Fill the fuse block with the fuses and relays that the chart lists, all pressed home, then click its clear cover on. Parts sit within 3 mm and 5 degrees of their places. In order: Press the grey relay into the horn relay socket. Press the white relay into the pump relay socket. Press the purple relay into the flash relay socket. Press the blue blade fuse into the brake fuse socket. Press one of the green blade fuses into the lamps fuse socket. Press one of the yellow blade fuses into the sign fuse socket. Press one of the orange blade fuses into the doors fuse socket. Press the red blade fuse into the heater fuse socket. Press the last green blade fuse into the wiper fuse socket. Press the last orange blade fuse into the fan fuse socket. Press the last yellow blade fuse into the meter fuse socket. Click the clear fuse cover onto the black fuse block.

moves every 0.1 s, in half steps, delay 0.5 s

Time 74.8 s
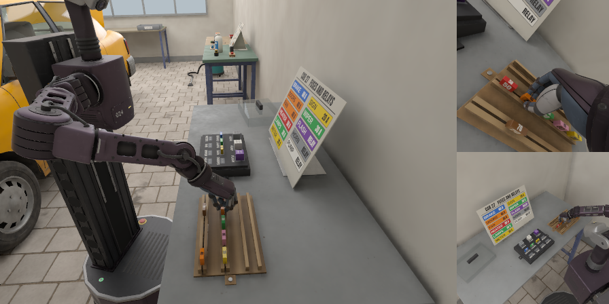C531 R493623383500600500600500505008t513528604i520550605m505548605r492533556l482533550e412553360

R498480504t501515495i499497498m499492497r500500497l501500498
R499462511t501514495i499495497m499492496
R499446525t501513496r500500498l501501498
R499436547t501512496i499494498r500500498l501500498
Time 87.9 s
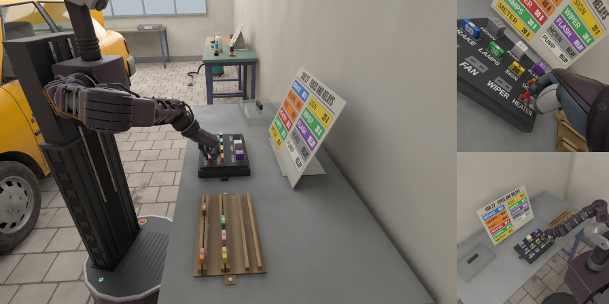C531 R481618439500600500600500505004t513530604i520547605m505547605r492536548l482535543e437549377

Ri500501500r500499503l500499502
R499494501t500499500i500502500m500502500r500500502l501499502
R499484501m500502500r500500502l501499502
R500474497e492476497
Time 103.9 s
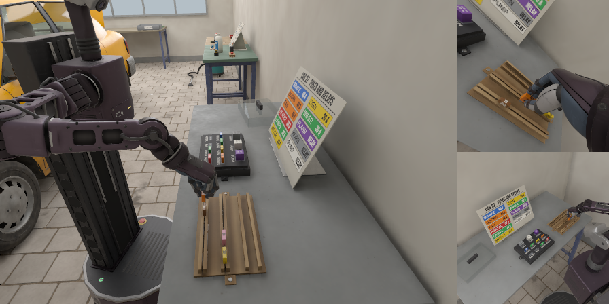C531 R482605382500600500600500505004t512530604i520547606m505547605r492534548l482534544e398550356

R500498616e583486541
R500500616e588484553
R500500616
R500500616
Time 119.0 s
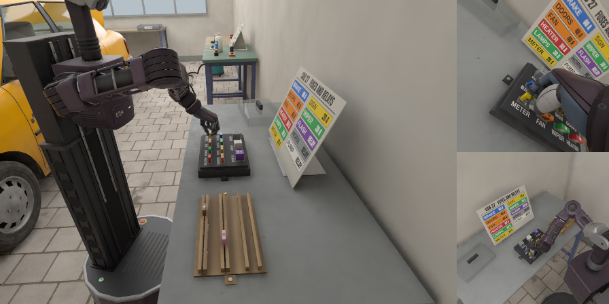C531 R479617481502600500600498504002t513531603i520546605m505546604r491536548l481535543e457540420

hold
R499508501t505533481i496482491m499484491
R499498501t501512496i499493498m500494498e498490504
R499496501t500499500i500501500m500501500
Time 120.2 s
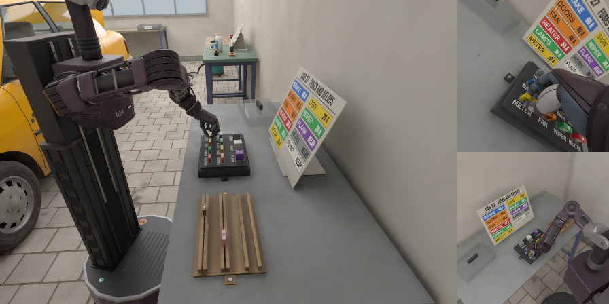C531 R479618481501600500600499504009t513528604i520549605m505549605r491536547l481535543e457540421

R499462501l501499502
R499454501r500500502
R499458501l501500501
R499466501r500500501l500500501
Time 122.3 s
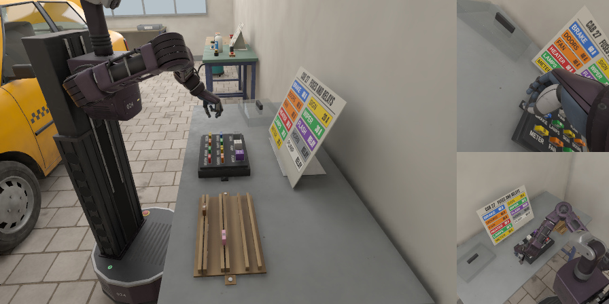C531 R481606511501600500600499510016t513525605i520554605m505554606r492534555l482533550e460533447

B496536513
B497523508
hold
hold
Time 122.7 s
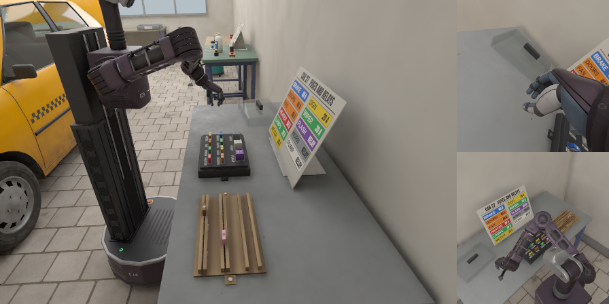C531 R482606541501600500599499516016t513525605i520554605m505554606r492534555l482533550e464533471

hold
hold
hold
hold
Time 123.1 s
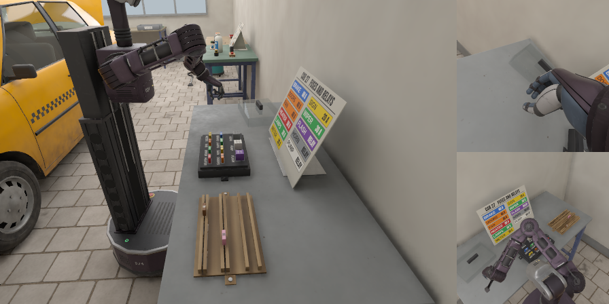C531 R481606558501600500598499519016t513525605i520554605m505554606r492534555l482533550e466533491

hold
hold
R508500500t500493500i500506500m500507500
R521500502t500492500i500507500m500508500
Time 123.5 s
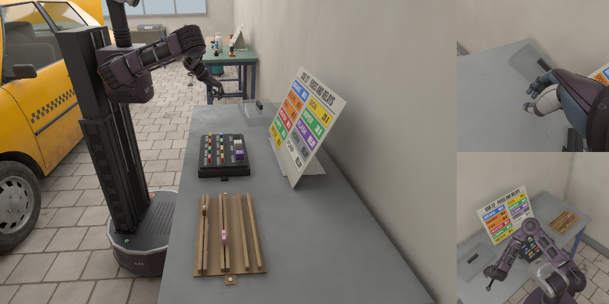C531 R481606556501600500598499519016t513525605i520554605m505554606r492534555l482533550e466533491

R542500502
R561500502500502500500
R585500501
R602500502500502500500e506516503
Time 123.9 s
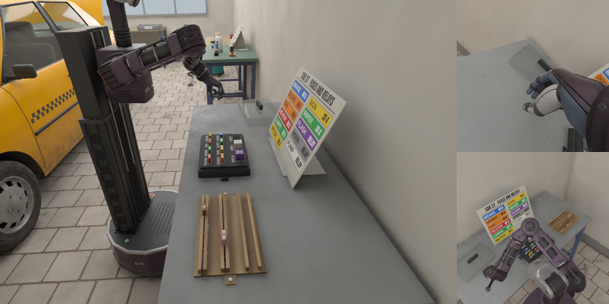C531 R481606556501600500598499519016t513525605i520554605m505554606r492534555l482533550e466533491

R613498503e506518513
R613498503500502500500
R613498503
R610498503e514558528
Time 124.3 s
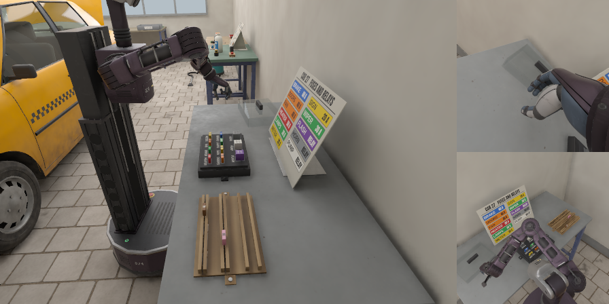C531 R491606557501600500598499518031t512518605i520561605m505561606r492534555l482533550e467534490

R595500503e514568528
R575504502e511566530
R550510501500502500500e506552527
R528514501e503536521
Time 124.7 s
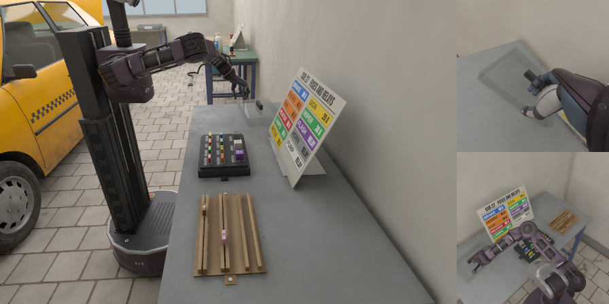C531 R517606558500600500599500517031t512517605i520561605m505561606r492534555l482533550e469541494

R513510502e501524510
R506504503e499516501
Re499510499
R499500501
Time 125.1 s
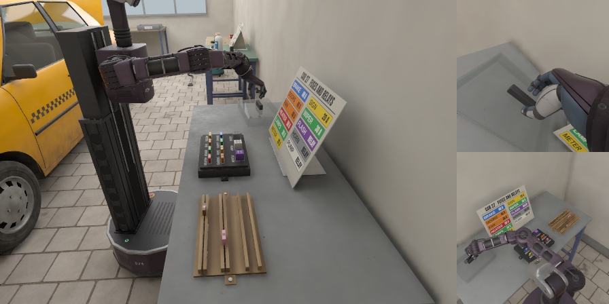C531 R532607558500600500599500517031t512517605i520561605m505561606r492534555l482533550e471551498

hold
hold
hold
hold
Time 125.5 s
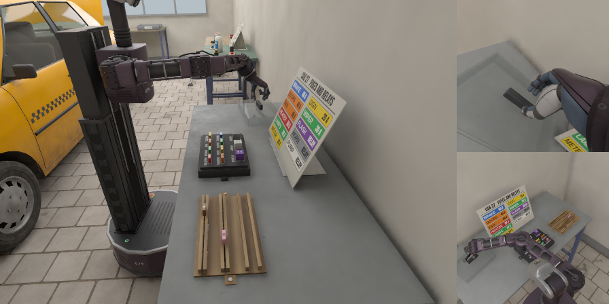C531 R535609559499600500599501516031t512517605i520561605m505561606r492534555l482533550e471557501

hold
R497498500
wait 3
R500514503
R501530504499500499500
R501540504
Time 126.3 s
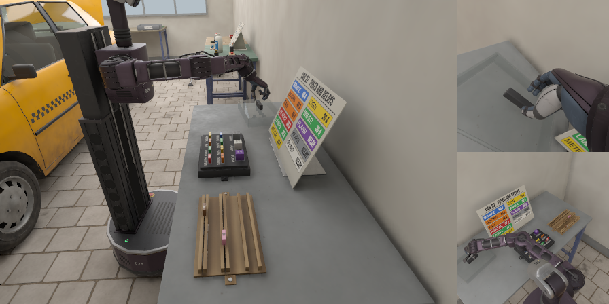C531 R535609558500600500599500516031t512517605i520561605m505561606r492534555l482533550e471557500

R500536503t500506500i500495500m500494500
R499522501e497548497
Rt500506500i500495500m500494500e497538494
R499502499t500505500i500494500m500494500
Rt500504500i500494500m500494500
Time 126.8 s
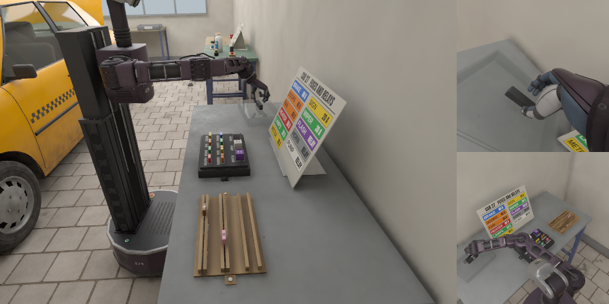C531 R535614559500600500599500516031t512517605i520561605m505561606r492534555l482533550e471560502

Rt500505500i500494500m500494500
R499500501t500500499i500494500m500494500
Rt500504499i499498499m500497499
Rt501511497i499495498m500495497r500500499l501500499
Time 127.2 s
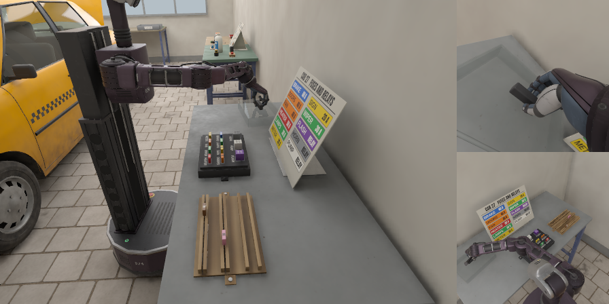C531 R535617559500600500599500516018t513524605i520555606m505554606r492534555l482533550e471566501

Rt502519494i498494497m500494496r500500497l501500498
Rt502521493i499493497m500492496
R499496501i498492497l501500498
R497486500m499491496r500500498l500500498
R493472501r500500498
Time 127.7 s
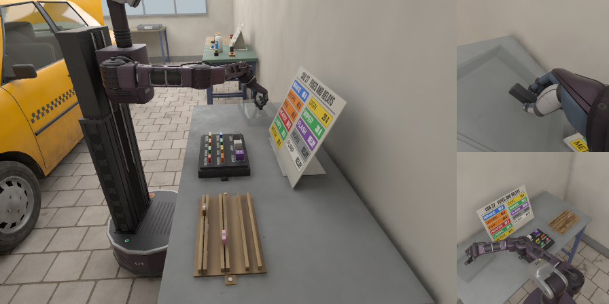C531 R536617559500600500599500516013t512524605i520550606m505550606r492534555l482533550e471566502

R480450499i499491497r500500498l500500498
R466432495500502500500
R447426486500504500500r500500498l500501498e501448453
R431428474e495428435
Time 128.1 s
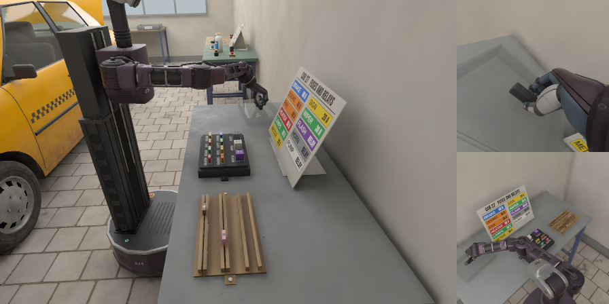C531 R535617559500600499599500516011t513527604i520550605m506550606r492534552l483533548e471566501

R420446451500502500500e487414420
R418462431500504500500r500501498l500501498e478418410
R422482414e471438405
R433492405500504503500e462448402
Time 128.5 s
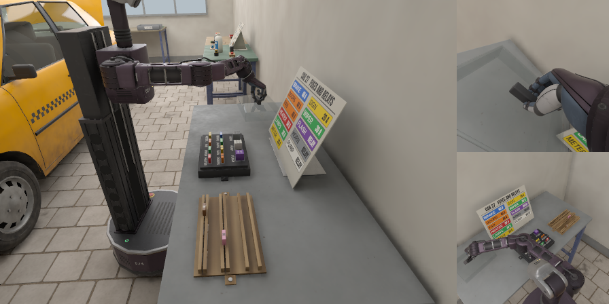C531 R531606558500600500599500515011t513527604i520550605m505550606r492534550l482533546e471558495

R441500397500504503500e455456403
R447500394r500501499e451472404
R452498390499504501500e444490397
R457498390e438500399
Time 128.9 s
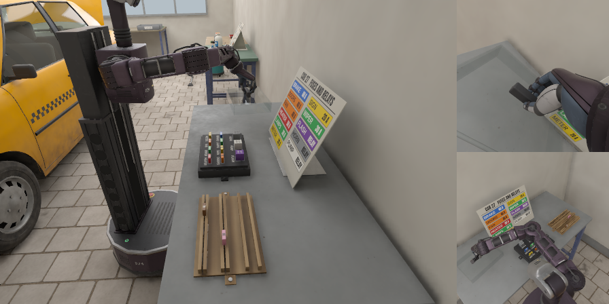C531 R516597547501600500599499513011t513527604i520550605m505550606r492534548l482534544e468543477

R463498388499504501500e431506403
R466498388e424510407
R470498387499504501500e418512415
R473500387499504501500e412526418
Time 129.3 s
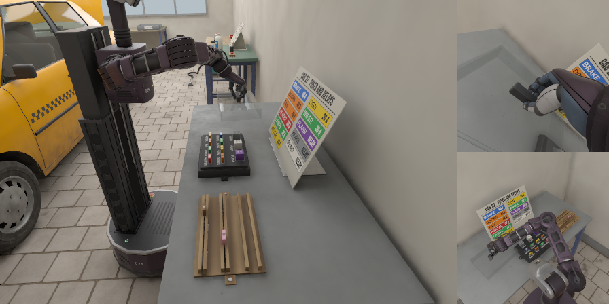C531 R506597529501600500599499511011t513527604i520550605m505550606r492535547l482535543e461538463

R474498388500504500500
R476498387
R480496391499504501500
R482498397
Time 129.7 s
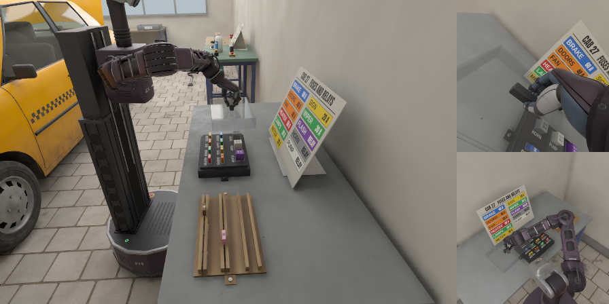C531 R499597503501600500600499509011t513527604i520550605m505550606r492536547l482535543e444540438

R486502416
R488506433500502500500
R492504456
R496500474
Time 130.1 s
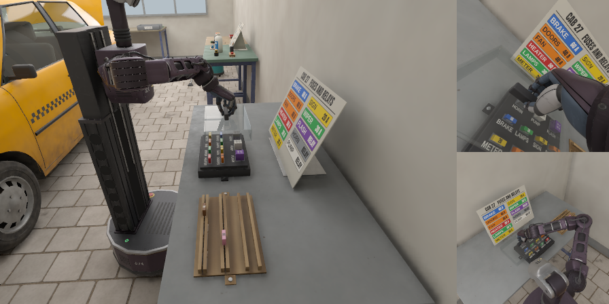C531 R494597479501600500600499506011t512527604i520550605m505550606r492536547l482535543e425546424

R499498490
R500498497
hold
R499496501
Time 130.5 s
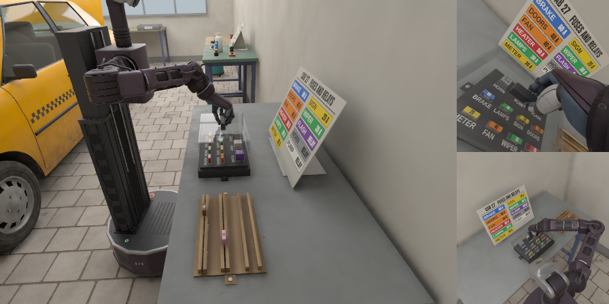C531 R492597464500600500600500505011t512527604i520550605m505550606r492536547l482535543e416550420

hold
hold
R498498504
R498504504
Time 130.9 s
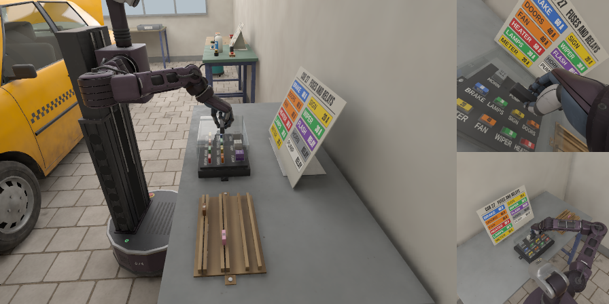C531 R492598460500600500600500504011t512527604i520550605m505550606r492536547l482535543e413551419

R500512506
R500520506
R500528506e504498502
R498530504e504502502
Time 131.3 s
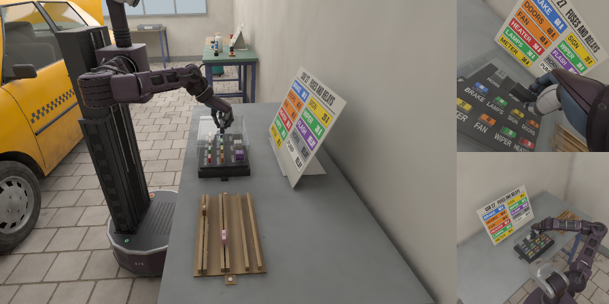C531 R492598459500600500600500504011t512527604i520550605m505550606r492536547l482535543e413551419

R500526503
R499522501
R499522501
R500514503
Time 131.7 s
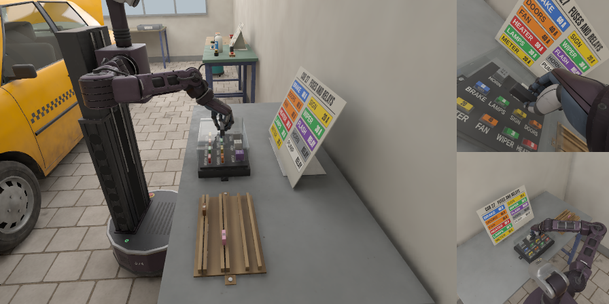C531 R492602460500600500600500504011t512527604i520550605m505550606r492536547l482535543e414552419

R500506503
hold
hold
R499502501t502522491i498489496m499489494
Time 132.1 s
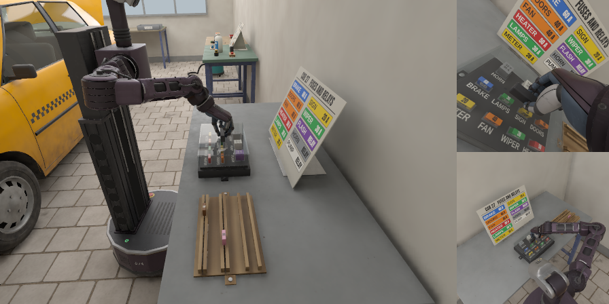C531 R492607460500600500600500504011t512527604i520550605m505550606r492536547l482535543e415553419

R499506501t505534482i497483492m499483490r500500501
R500512503t506540476i496480490m499480488
R500518503m499480488r499501500
R498524504m499480489
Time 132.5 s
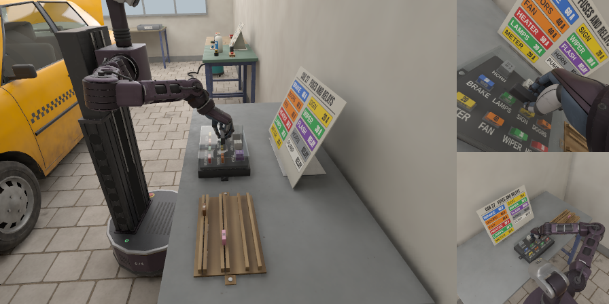C531 R492609460500600500600500504011t512527604i520550605m505550606r492536547l482535543e415553419

R500528503
R499528501
hold
hold
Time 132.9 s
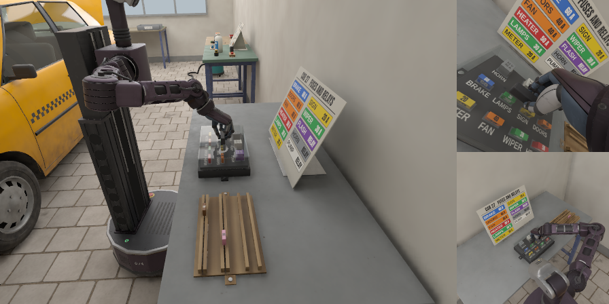C531 R492609460501600500600499504009t512527604i521549605m505550605r492536547l482535543e415554419

R500512503
R500500503
R500496503
R500492503
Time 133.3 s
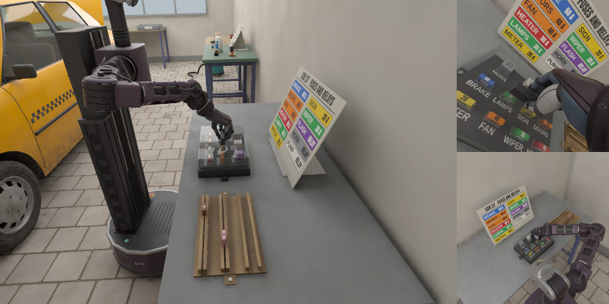C531 R492610460502600500600498504009t512528604i521549605m505550605r491536547l482535543e415554419

hold
hold
R500496503t504532484i496485494m499484492
R500498503t501512496i499495498m500494497
Rt500499500i500501500m499501500
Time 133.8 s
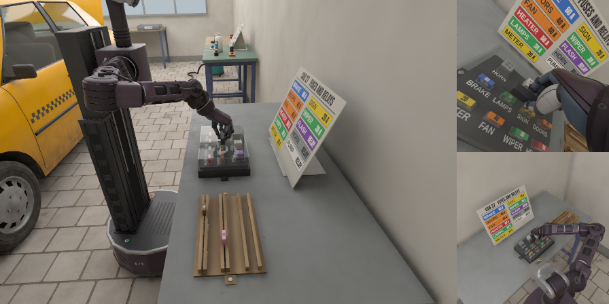C531 R492609460500600500600500504010t512527604i521549605m505550605r491536547l482535543e415554419

Rt499497500i501503500m497503500
R498498504t500496500i500505500m499505500
R498496504t500485499i500517500m499517499r500498502l500500502
R499488501t500485499i500515500r500499503l500499503
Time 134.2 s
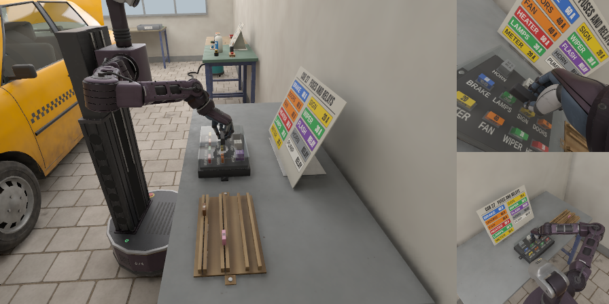C531 R492609460500600500600500504010t513527604i520550605m508550605r491536547l482535543e415554419

R499480501t500489500i499511500m500511500r500498505l501498505
R499464501t500497500r500499503
R500448503r500500502l500500503
R500438503r500500502l500500501
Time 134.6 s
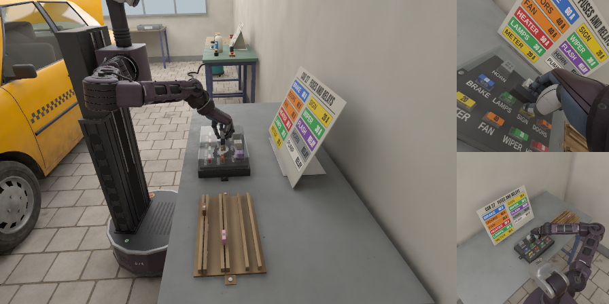C531 R492609460500600500600500504016t512524605i521553605m505553605r491536547l482535543e415554419

R500434503l500500501e497476503
R499436501l501500501
R499440501r500500502
R500456503l501500501
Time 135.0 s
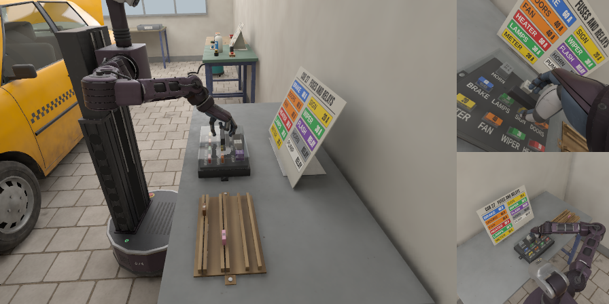C531 R492605460500600500600500504045t512510604i520567605m505568605r491534552l482533547e414553419

R500470503
hold
R499494501
hold
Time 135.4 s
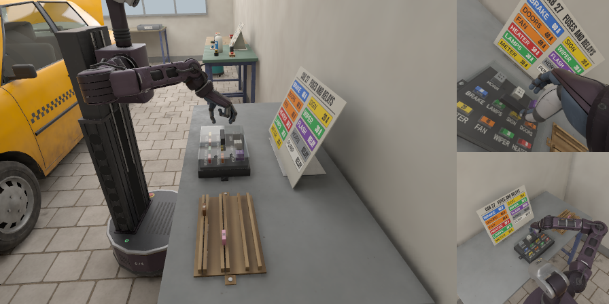C531 R492592460500600500600500504044t512511604i520568605m505568605r491534553l482533549e414549419

hold
R500500503
hold
hold
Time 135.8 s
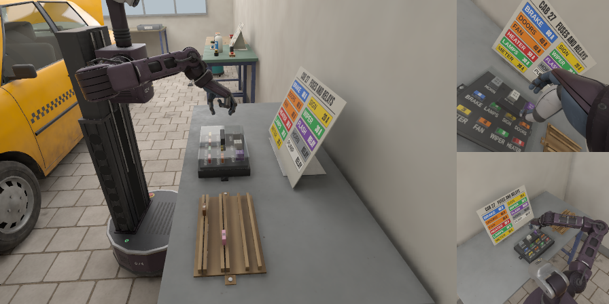C531 R492585460500600500600500504044t512511604i520568605m505568605r491534555l482533550e414547420

R503500503
hold
hold
hold
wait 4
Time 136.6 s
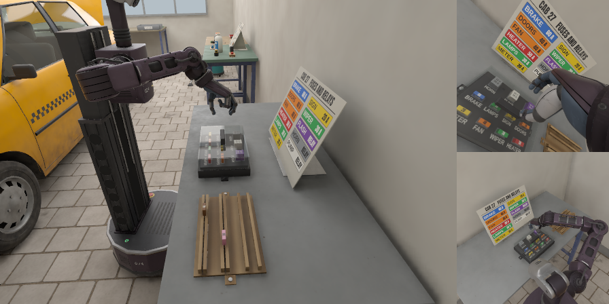C531 R492585460500600500600500504044t512511604i520568605m505568605r491534555l482533550e414547420

hold
hold
hold
hold
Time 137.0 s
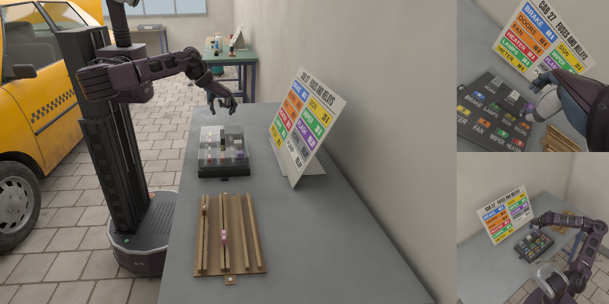C531 R492585460500600500600500504044t512511604i520568605m505568605r491534555l482533550e414547420

hold
hold
hold
hold
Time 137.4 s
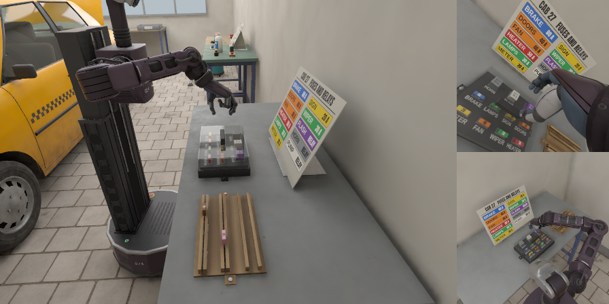C531 R492585460500600500600500504044t512511604i520568605m505568605r491534555l482533550e414547420

done
